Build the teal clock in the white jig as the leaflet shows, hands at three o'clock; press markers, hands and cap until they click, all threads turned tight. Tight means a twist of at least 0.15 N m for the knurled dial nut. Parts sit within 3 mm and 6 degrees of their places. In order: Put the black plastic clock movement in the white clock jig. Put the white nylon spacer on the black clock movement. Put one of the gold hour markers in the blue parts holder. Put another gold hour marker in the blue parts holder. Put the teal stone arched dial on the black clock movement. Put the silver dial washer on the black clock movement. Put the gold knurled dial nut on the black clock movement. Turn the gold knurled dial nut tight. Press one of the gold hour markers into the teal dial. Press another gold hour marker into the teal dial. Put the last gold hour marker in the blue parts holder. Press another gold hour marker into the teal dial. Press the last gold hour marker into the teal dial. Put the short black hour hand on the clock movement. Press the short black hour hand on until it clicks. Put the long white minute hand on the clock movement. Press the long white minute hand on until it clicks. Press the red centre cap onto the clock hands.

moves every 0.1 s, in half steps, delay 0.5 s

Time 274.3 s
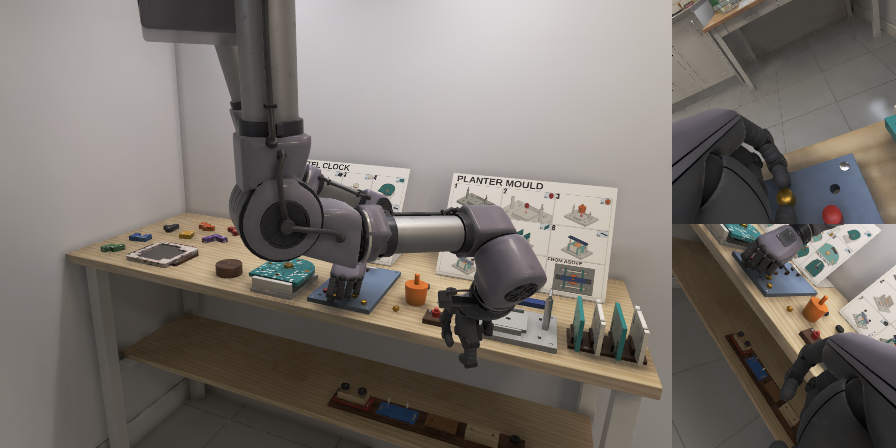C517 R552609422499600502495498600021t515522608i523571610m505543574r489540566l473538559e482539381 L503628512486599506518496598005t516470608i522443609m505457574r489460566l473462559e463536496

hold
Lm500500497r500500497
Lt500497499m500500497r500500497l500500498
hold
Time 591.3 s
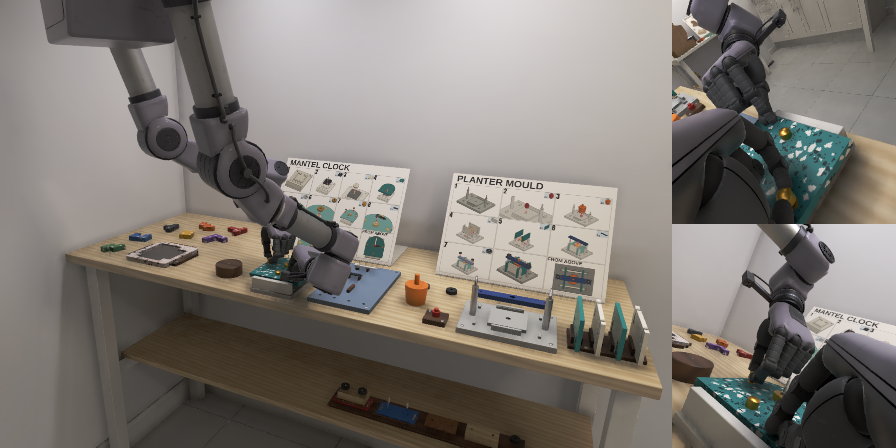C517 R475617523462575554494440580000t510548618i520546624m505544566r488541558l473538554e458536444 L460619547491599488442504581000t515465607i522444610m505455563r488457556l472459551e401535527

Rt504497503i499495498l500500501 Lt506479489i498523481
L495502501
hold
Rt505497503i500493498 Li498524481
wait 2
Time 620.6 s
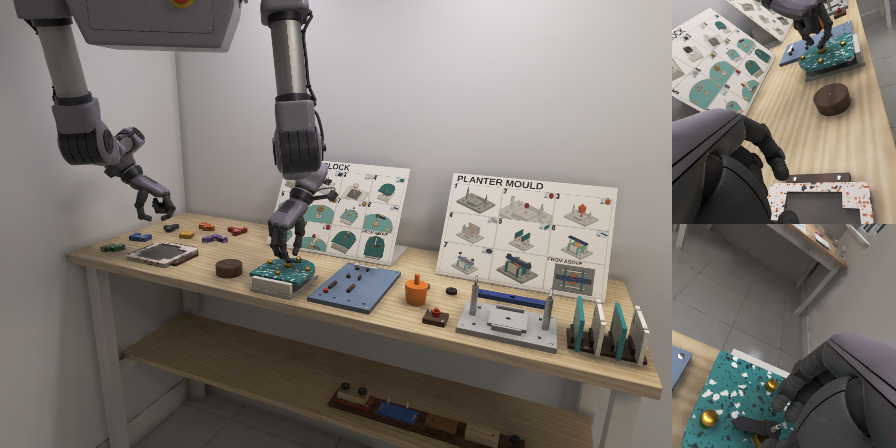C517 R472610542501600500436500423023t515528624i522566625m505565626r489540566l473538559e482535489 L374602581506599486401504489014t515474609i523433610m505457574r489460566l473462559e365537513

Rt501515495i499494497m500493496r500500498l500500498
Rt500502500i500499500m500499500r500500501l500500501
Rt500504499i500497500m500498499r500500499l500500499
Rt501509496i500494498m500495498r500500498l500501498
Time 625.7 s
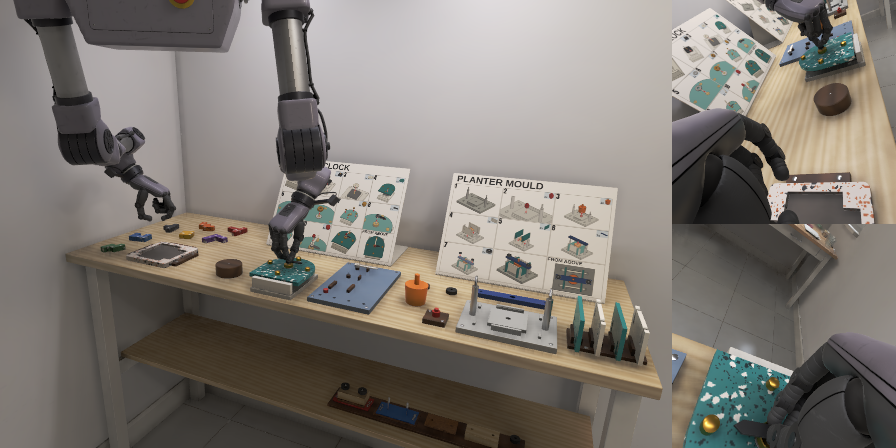C517 R472612541500600500430500428000t515540623i521552624m505553622r489540560l473538555e484535487 L374602581506599486401504489014t515474609i523433610m505457574r489460566l473462559e365537513

R502490501t500501500i500499500m500499500r500500501l500499500
R498496499t500497501i500502501m500502500
Rt500496501m500503500l500500501
Rt500492501i501507500m500508501r500499504l500500504
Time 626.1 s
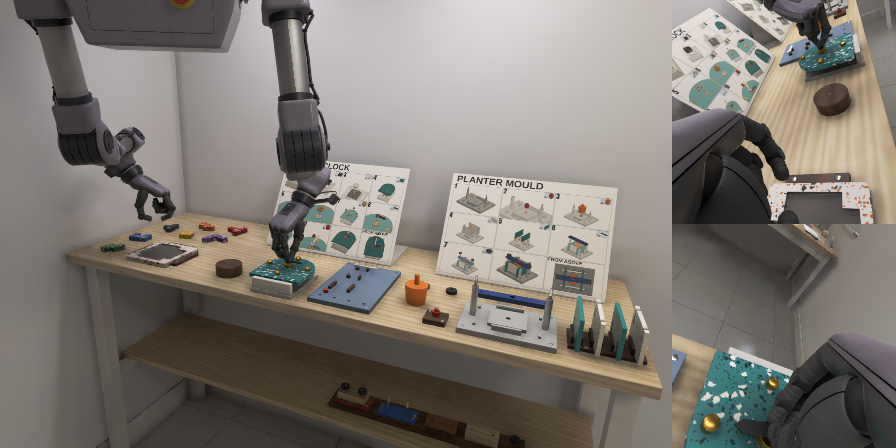C517 R472611542500600500430500428000t515543622i521553624m505553623r488541557l473539553e484535488 L374602581506599486401504489014t515474609i523433610m505457574r489460566l473462559e365537513

Rt500488502i501511501m500511502r500499505l500499505
Rt500488502i501512501m500511502r500499506l500499505
Rr500500504l500500503
Rr500500503
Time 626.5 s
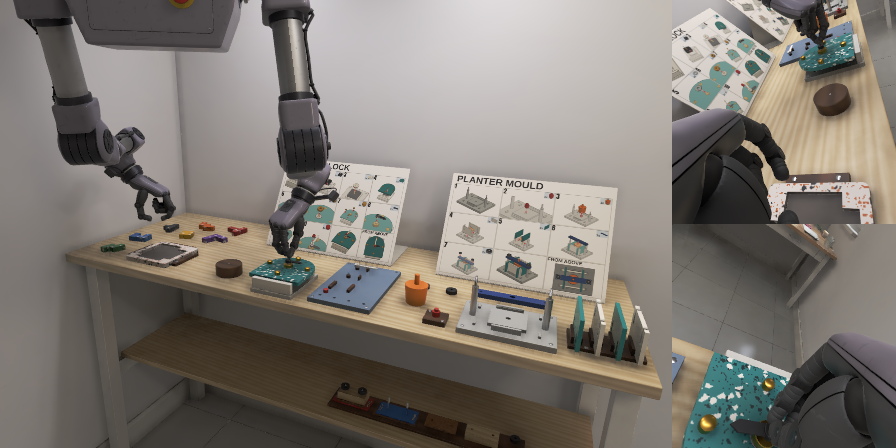C517 R472609542500600500430500428000t515542622i521553625m505553623r488541558l473538553e484535488 L374602581506599486401504489014t515474609i523433610m505457574r489460566l473462559e365537513

Rt500498500l500500501
hold
hold
hold
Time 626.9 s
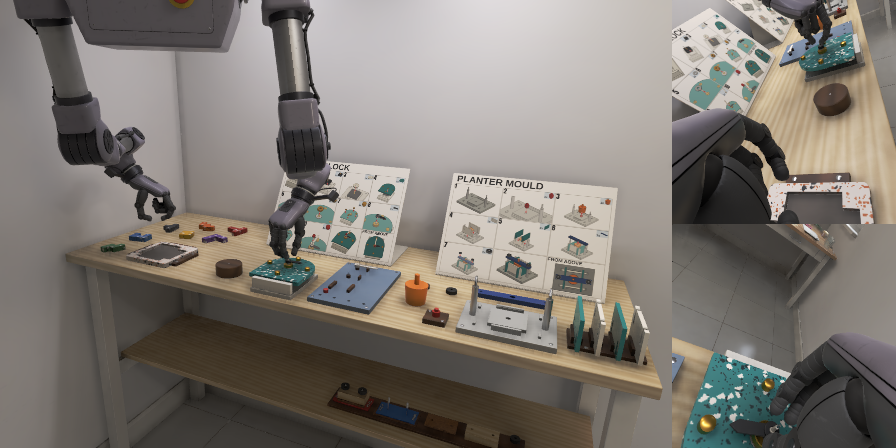C517 R472609542500600500430500428021t515530625i522565625m505565625r489540564l473537558e484535488 L374602581506599486401504489014t515474609i523433610m505457574r489460566l473462559e365537513

hold
R500486500
R503470502t500499500i500501500m500501500
R517466506
R537472513m500501500
R563494524t500499500
R584516532
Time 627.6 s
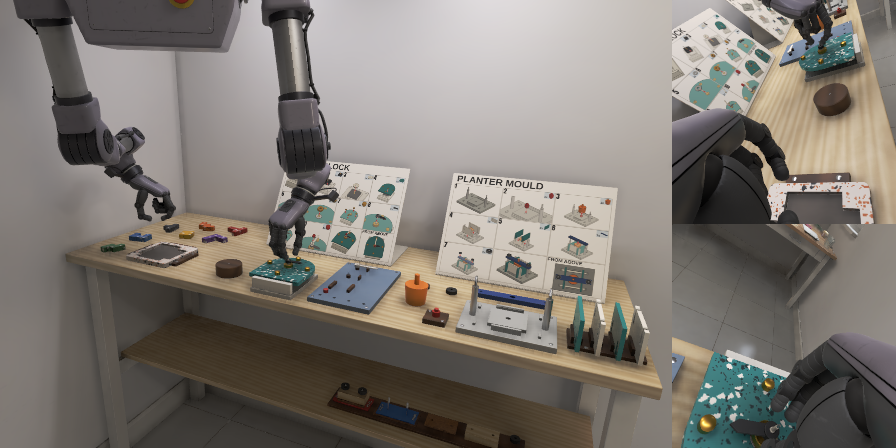C517 R472609542500600500430500428023t515528624i522566626m505566625r489540566l473537559e484534487 L374602581506599486401504489014t515474609i523433610m505457574r489460566l473462559e365537513

R592528534
R593530532
R590532533
R592532534
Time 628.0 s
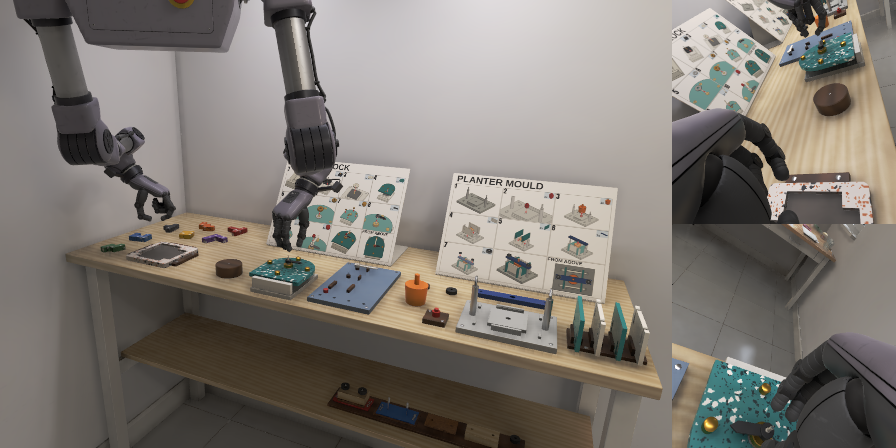C517 R478603544500600500430500428025t515527624i522567626m505567625r489540566l473537559e494533489 L374602581506599486401504489014t515474609i523433610m505457574r489460566l473462559e364537513

R584528532
R577526528
R558520521
R540514515
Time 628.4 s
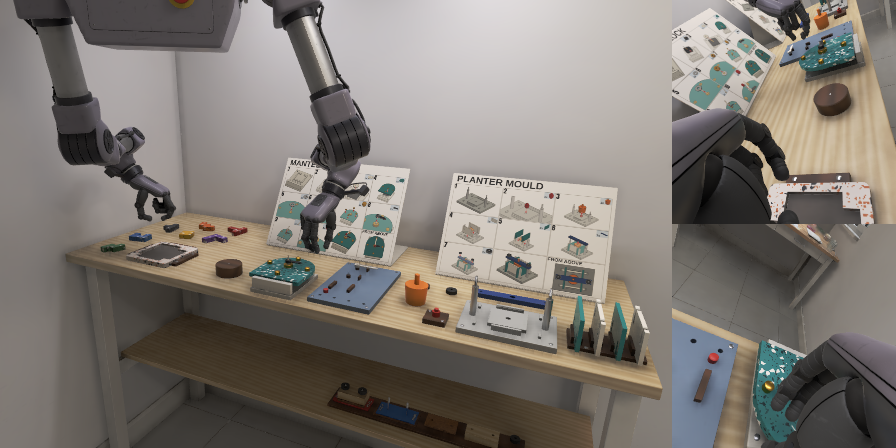C517 R497609551500600500430500428026t515527624i522567626m505567625r489540566l473537559e509529500 L374602581506599486401504489014t515474609i523433610m505457574r489460566l473462559e365537513

R521508508
hold
hold
hold
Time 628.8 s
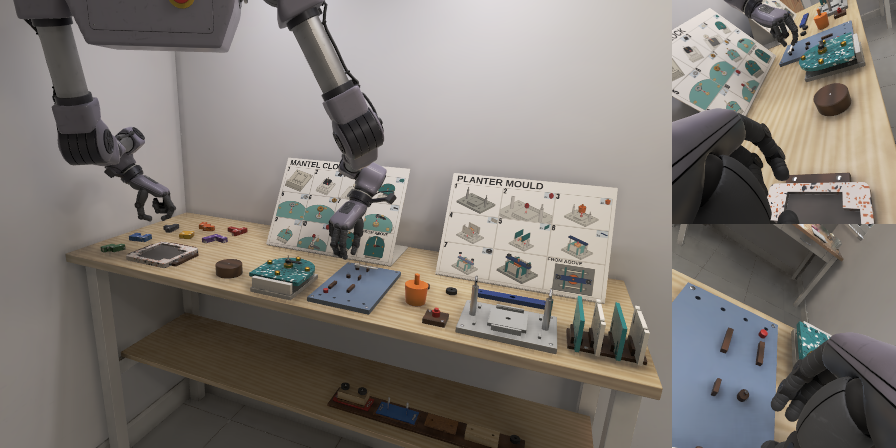C517 R516615558500600500430500428026t515527624i522567626m505567625r489540566l473537559e513528511 L374602581506599486401504489014t515474609i523433610m505457574r489460566l473462559e365537513

R500512500
R500522500
R497522501
R497516501
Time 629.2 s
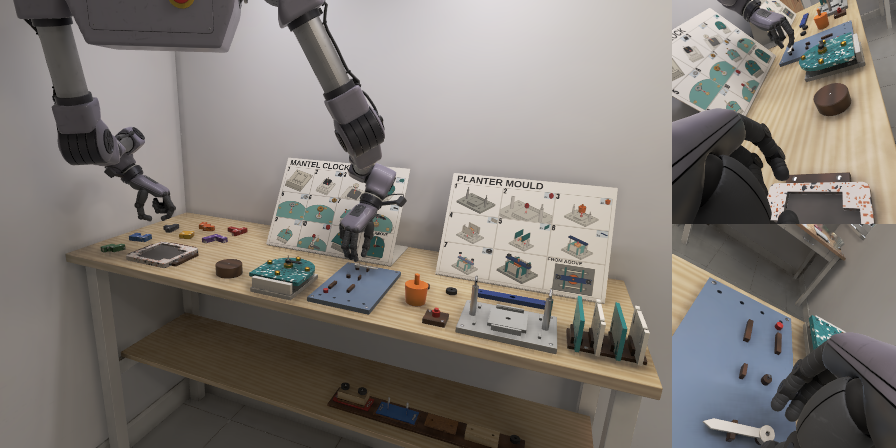C517 R519616559500600500430500428026t515527624i522567626m505567625r489540566l473537559e514528514 L374602581506599486401504489014t515474609i523433610m505457574r489460566l473462559e365537513

R500514500
R500514500
hold
hold
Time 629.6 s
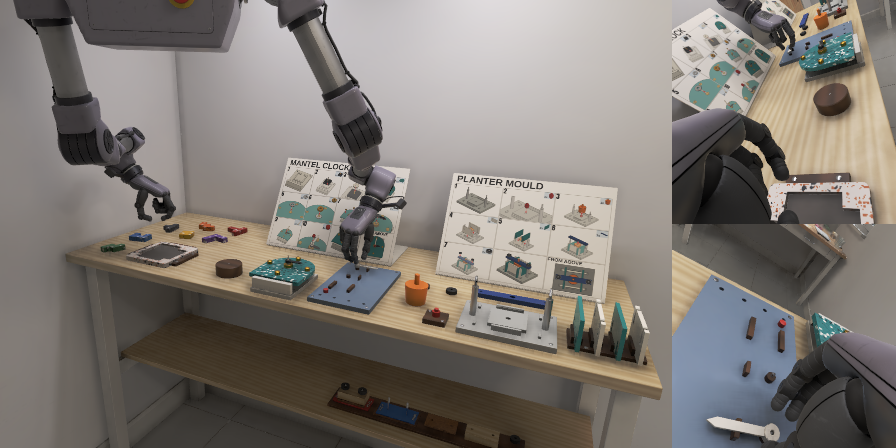C517 R519619559500600500430500428026t515527624i522567626m505567625r489540566l473537559e511529516 L374602581506599486401504489014t515474609i523433610m505457574r489460566l473462559e365537513

hold
Rt500502500i500497500m500499500
Rt500506500i499494500m500496500
hold
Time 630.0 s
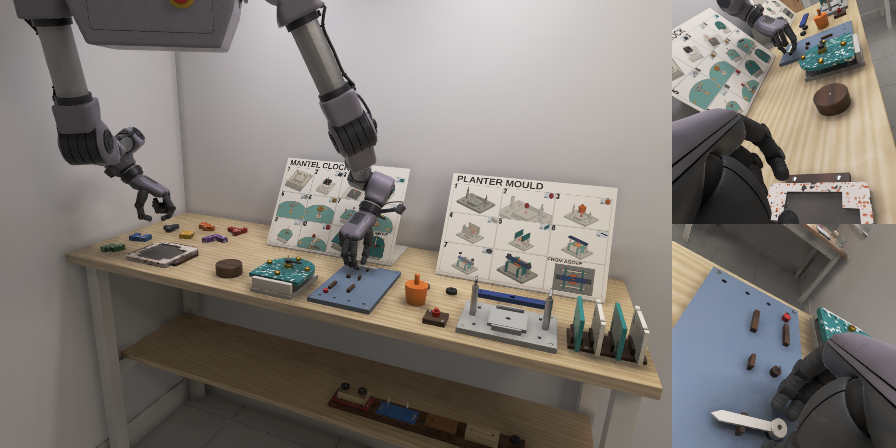C517 R518622559500600500430500428026t515527624i522567626m505567625r489540566l473537559e510529518 L374602581506599486401504489014t515474609i523433610m505457574r489460566l473462559e365537513

Rt500505500i499494500m500496500
Rt500505500i499494500m500495500
Rt500504500i499494500
Rt500505500i499493499m500495500
Rt500502499i500497499m500499500
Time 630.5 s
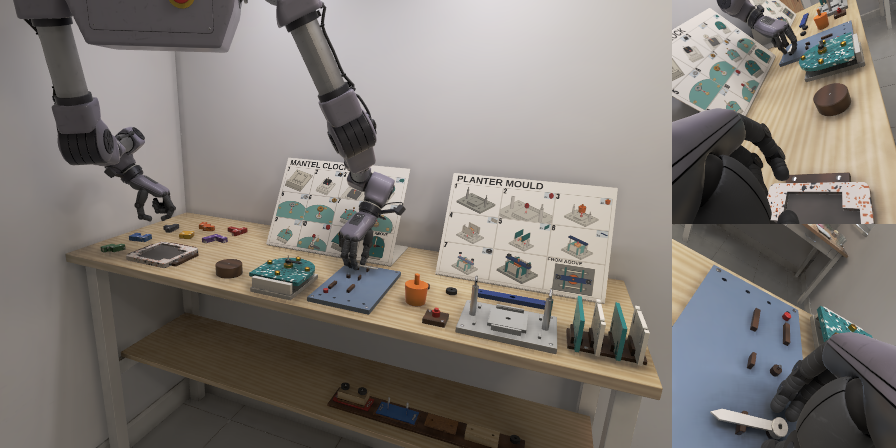C517 R518622559500600500430500428019t515530624i522563626m505565625r489540566l473537559e510529518 L374602581506599486401504489014t515474609i523433610m505457574r489460566l473462559e365537513

Rt501507498i500496499m500498499r500500499l500500499
Rt501510496i500496498m500497498r500500497l500500497
hold
Rt501510497i500494498m500496498r500500497
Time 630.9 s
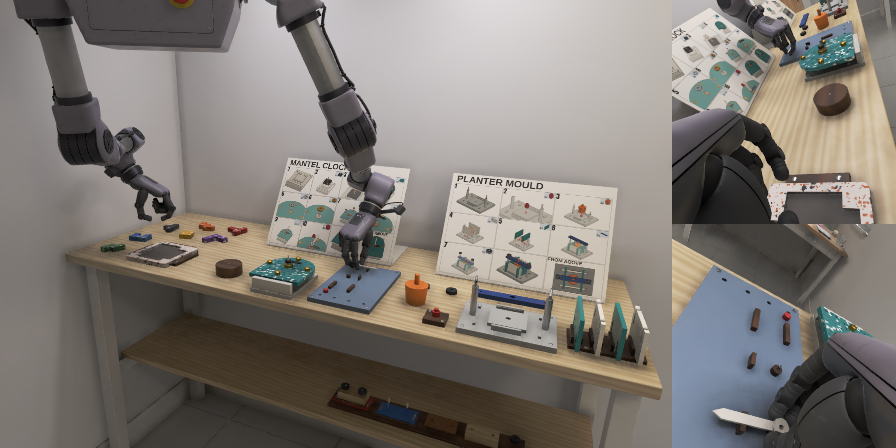C517 R518622559500600500430500428010t515534625i521557626m505560625r489540566l473537559e510529518 L374602581506599486401504489014t515474609i523433610m505457574r489460566l473462559e365537513

Rt501509498r500500497l500500498
Rl500500498
Rr500500497l500500498
Rr500501497l500501498
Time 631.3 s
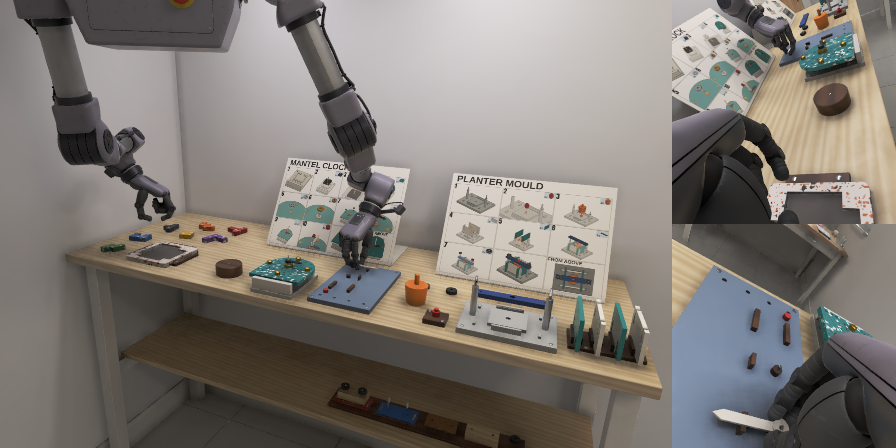C517 R518622559500600500430500428008t515535624i521557626m505560625r489540564l473537557e510529518 L374602581506599486401504489014t515474609i523433610m505457574r489460566l473462559e365537513

R500494500
R500486500
R500482500r500501498l500501498
R500480500
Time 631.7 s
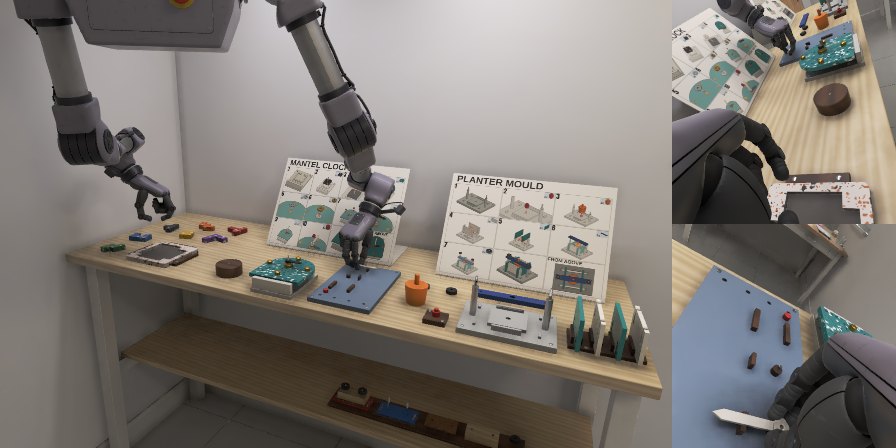C517 R518622559500600500430500428008t515535624i521557626m505560625r489540561l473537555e510529518 L374602581506599486401504489014t515474609i523433610m505457574r489460566l473462559e365537513

R500474500
R500466500
R500460500r500501499l500501499
R501462498
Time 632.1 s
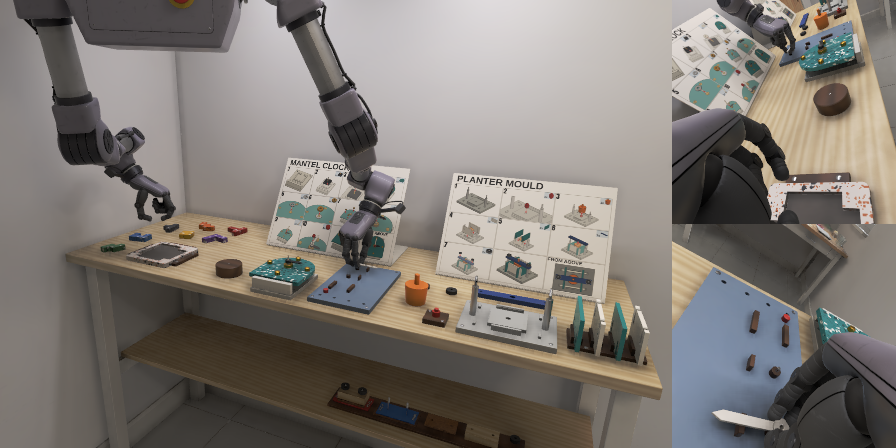C517 R518620559500600500430500428008t515535624i521557626m505560625r488541558l473538553e511529516 L374602581506599486401504489014t515474609i523433610m505457574r489460566l473462559e365537513

R501476498
hold
R499500502
hold
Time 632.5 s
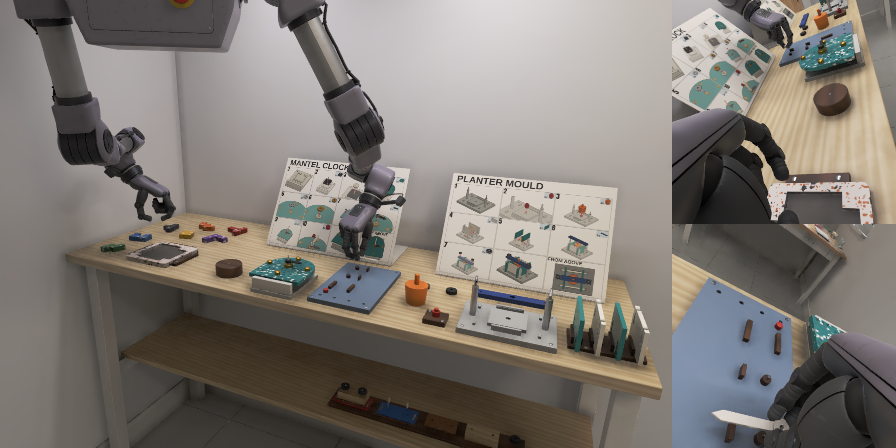C517 R518613559501600500430501428008t515535624i521557626m505560625r488542556l472539551e516527511 L374602581506599486401504489014t515474609i523433610m505457574r489460566l473462559e364537513

B499500500
B494503500
B484509499
B472516499
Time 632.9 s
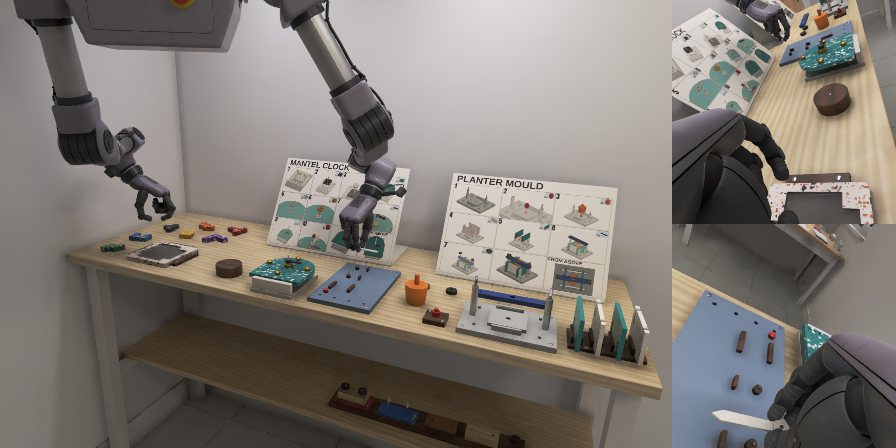C517 R518610559501600500430500428008t515535624i521557626m505560625r488543555l472540551e518525510 L374602581506599486401504489014t515474609i523433610m505457574r489460566l473462559e364537513

B461522498
B453527498
B447530498
R498500499502500501500 B445531498
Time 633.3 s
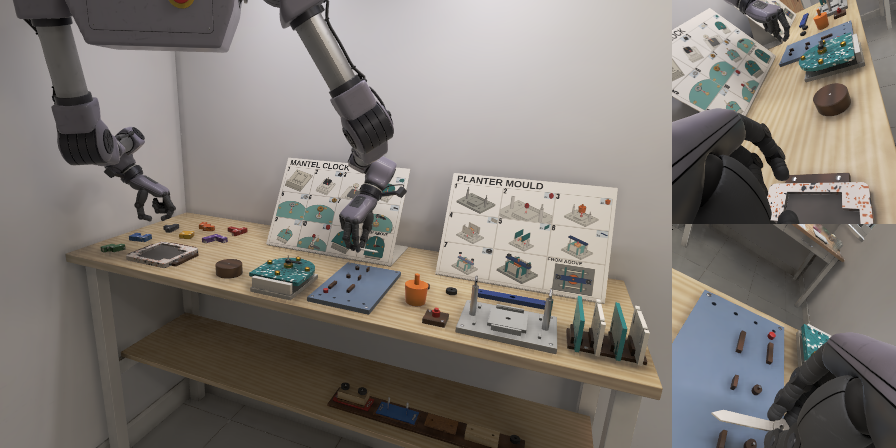C517 R518610558500600500430500428008t515535624i521557626m505560625r488543555l472540551e517525507 L374601580506599486401504489014t515474609i523433610m505457574r489460566l473462559e363537510

B446530498
R502500501 B449529498
B455525498
B463521498
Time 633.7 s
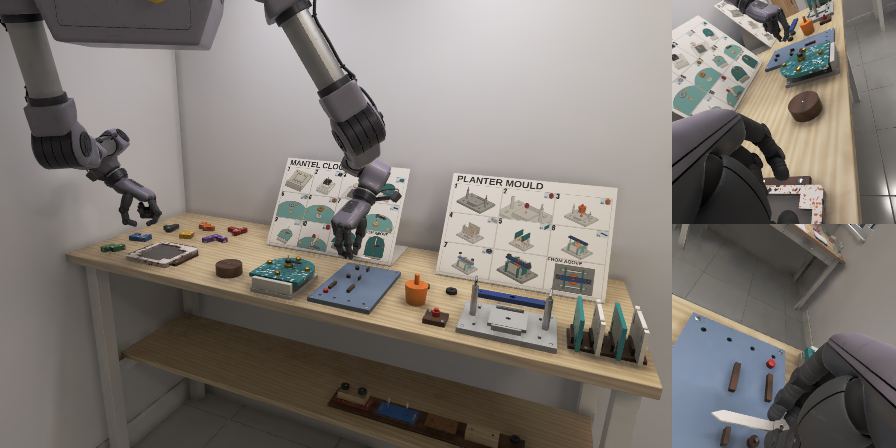C517 R510610538500600500430500429008t515535624i521557626m505560625r488543555l472540551e508525486 L366602561506599486401504490014t515474609i523433610m505457574r489460566l473462559e355537490

B473516499
B485509499
hold
hold
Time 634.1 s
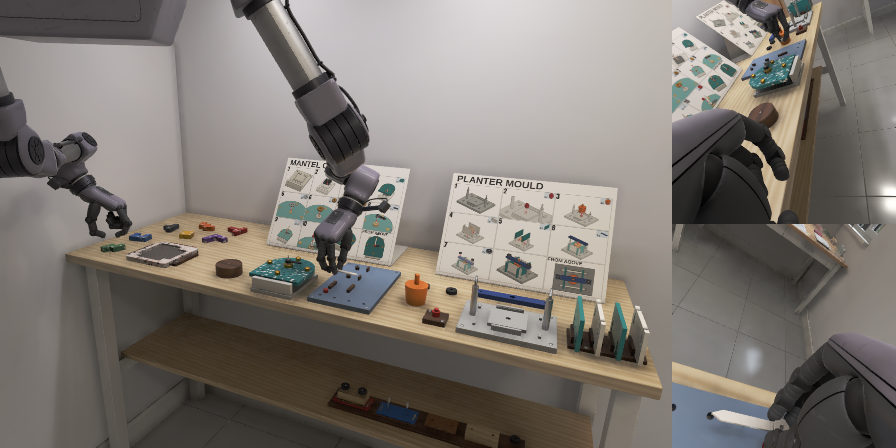C517 R500610513500600501429500429008t515535624i521557626m505560625r488543555l472540551e498525462 L356602537506599486401504490014t515474609i523433610m505457574r489460566l473462559e345537467

hold
hold
hold
hold
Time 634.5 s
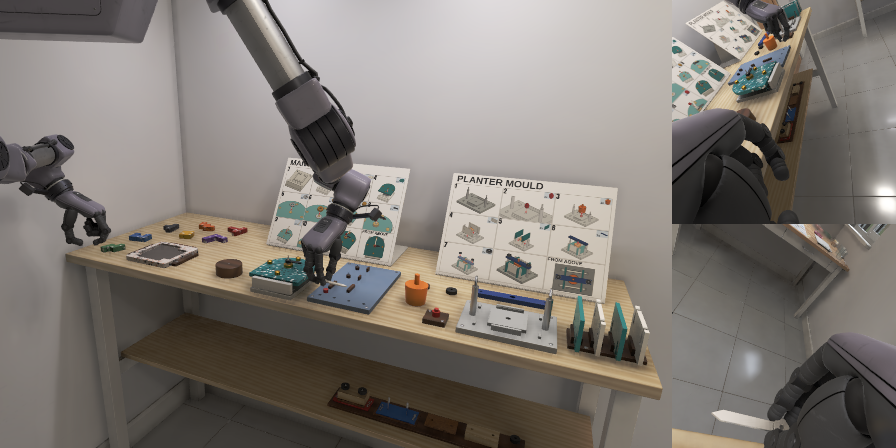C517 R495610502500600501429500429008t515535624i521557626m505560625r488543555l472540551e494525453 L351602526506599486401504490014t515474609i523433610m505457574r489460566l473462559e341537459

R498500503498506496500
R497498505493512491500
R493498508489518487500
R493496512488522481500
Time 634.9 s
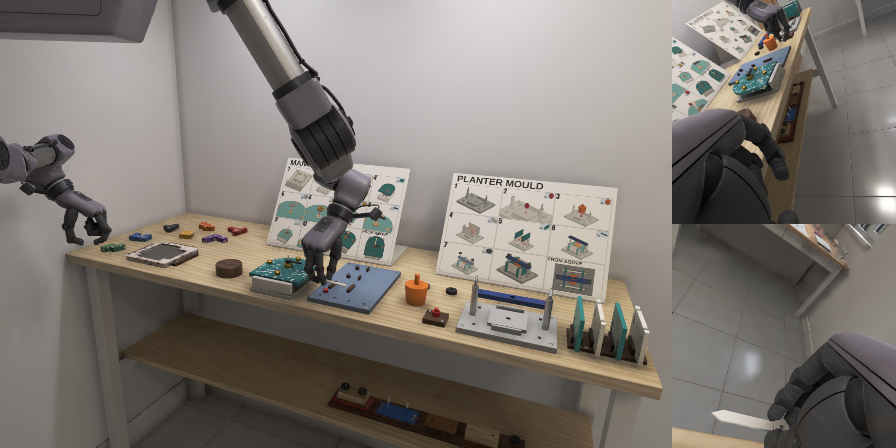C517 R496610502500600501429500429008t515535624i521557626m505560625r488543555l472540551e495525453 L352602527506599486401504491014t515474609i523433610m505457574r489460566l473462559e341537459

R492496514487524478500
R492496514487526478500
R490498513486528480500
R492498514487528478500
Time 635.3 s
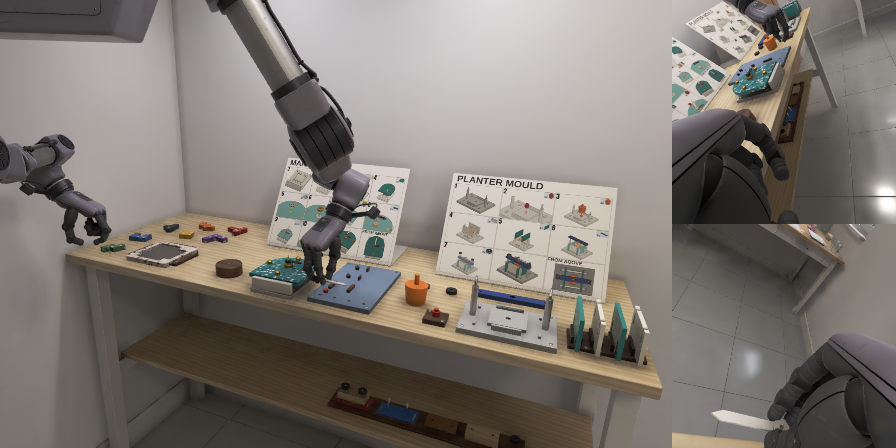C517 R495610503505600496424502435008t515535624i521557626m505560625r488543555l472540551e493526454 L352602527506599486401504491014t515474609i523433610m505457574r489460566l473462559e341537459

R490498513487528478500
R492496514487528478500
R493496512487528478500
R492498514488530477500
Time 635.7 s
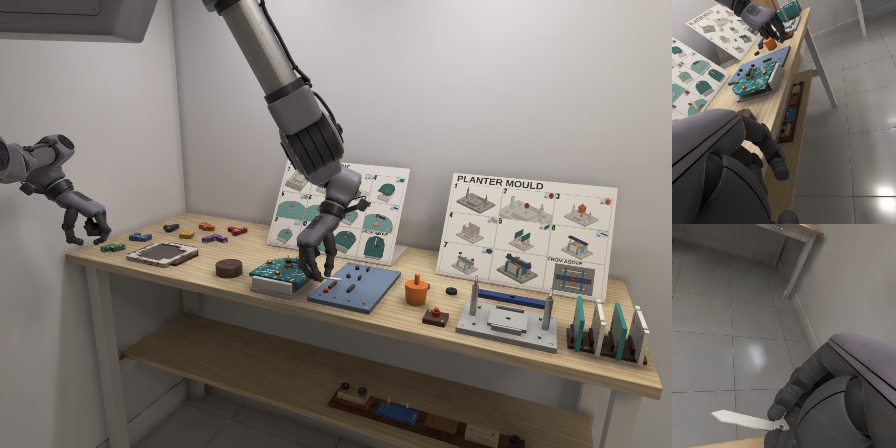C517 R494609506520596482412509453008t515535624i521557626m505560625r488543555l472540551e489528458 L352602527505599486401504491014t515474609i523433610m505457574r489460566l473462559e341537459

R492500514490528478500
R492498514489528479500
R495496513489528479500
R493498515490528478500
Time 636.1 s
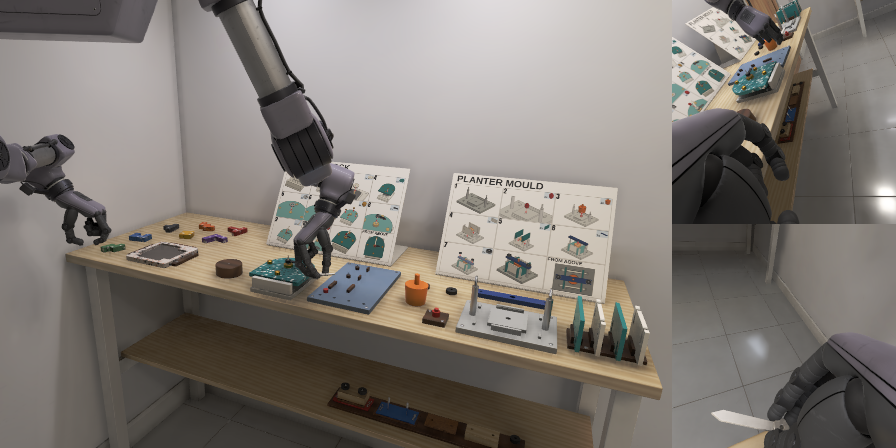C517 R493608508529591470407519469008t515535624i521557626m505560625r488543555l472540551e485530462 L352602527505599486401504491014t515474609i523433610m505457574r489460566l473462559e341537459

R492498514490528478500
R493498512490530478500
R495498513492530479500
R495498513492528479500
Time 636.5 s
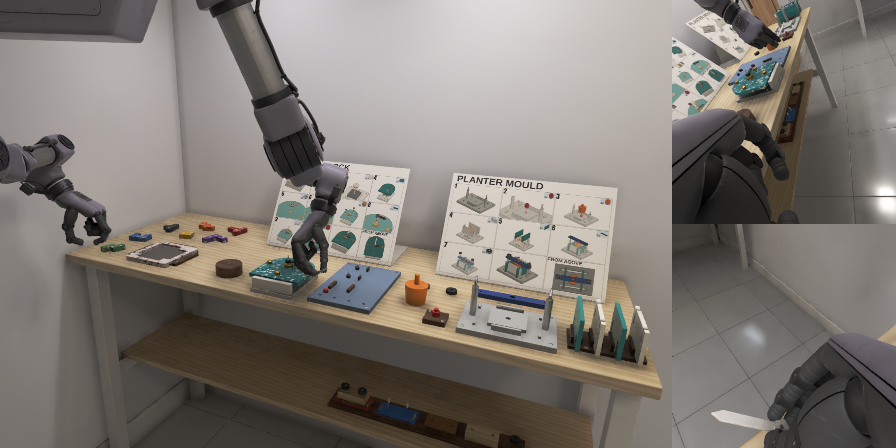C517 R491607510535582455406532487008t515535624i521557626m505560625r488543555l472540551e481531466 L352602527505599486401504491014t515474609i523433610m505457574r489460566l473462559e341537459

R495498513493528477500
R495498513493528477500
R495498513493530477500
R495498513493530477500
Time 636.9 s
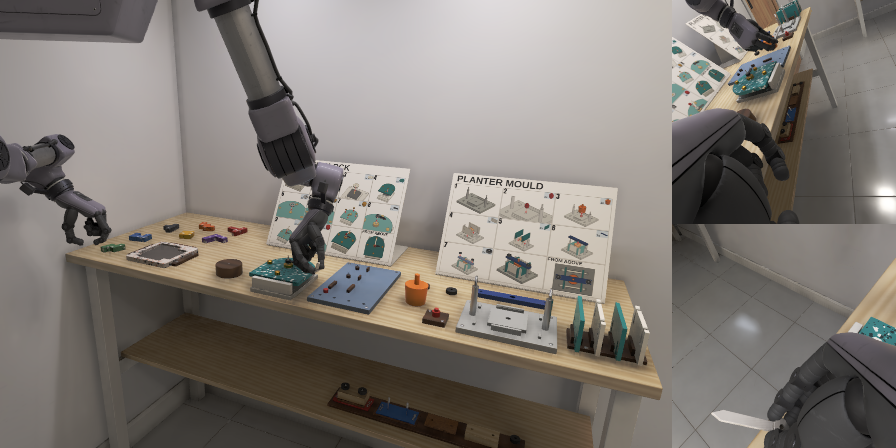C517 R490606512536573442412547504008t515535624i521557626m505560625r488543555l472540551e477532470 L352602527505599486401504491014t515474609i523433610m505457574r489460566l473462559e341537459

R495498513495528478500
R495498513495528478500
R497498512495530478500
R497498512495530478500
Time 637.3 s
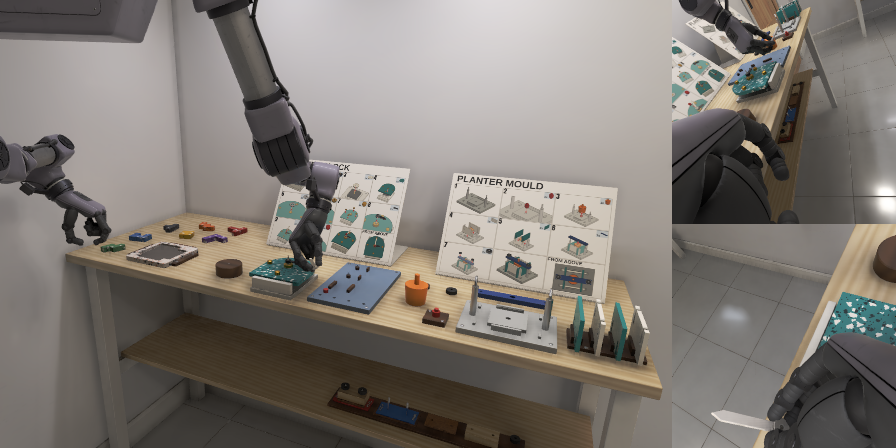C517 R489606515534563430424562519008t515535624i521557626m505560625r488543555l472540551e474532474 L352602527505599486401504491014t515474609i523433610m505457574r489460566l473462559e341537459

R496498511495530478500
R495498513495528478500
R496496514496528476500
R496496511497530477500
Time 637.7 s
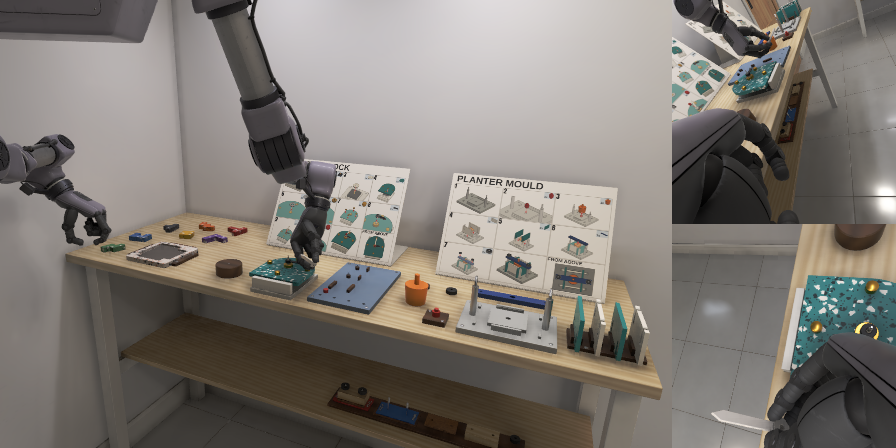C517 R487605517527554420441574531008t515535624i521557626m505560625r488543555l472540551e472532478 L352602527505599486401504491014t515474609i523433610m505457574r489460566l473462559e341537459

R497498510497530477500
R498498511497528477500
R496496511497528477500
R497496510498530476500
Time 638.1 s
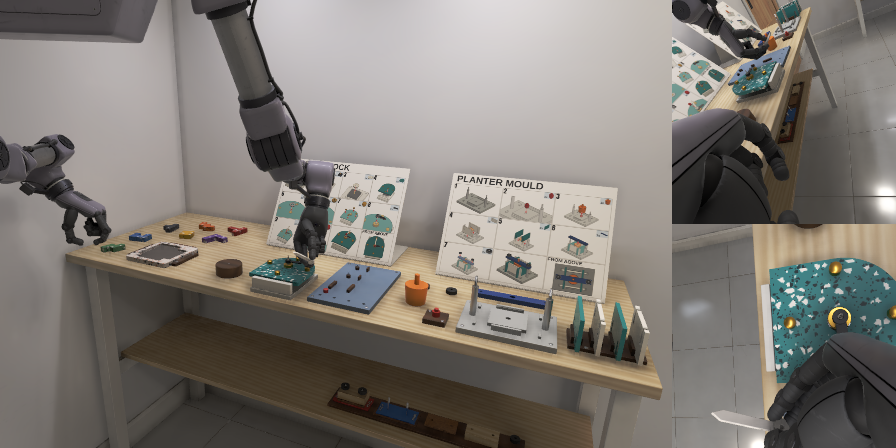C517 R486604520517547413462584539008t515535624i521557626m505560625r488543555l472540551e470531481 L352602527505599486401504491014t515474609i523433610m505457574r489460566l473462559e341537459

R497496510499530478500
R497496510499526478500
R499498506499516486500t502509497m500497499
hold
